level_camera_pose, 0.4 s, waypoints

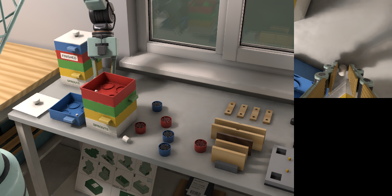R -196 710 1179, 0 90 -43, 100 0 0, 31. Base. Camera 739, -2 52 85, 100 3 0
R451678545500590457600500500031 B500500500

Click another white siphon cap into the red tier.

R451677545500590456600500500000
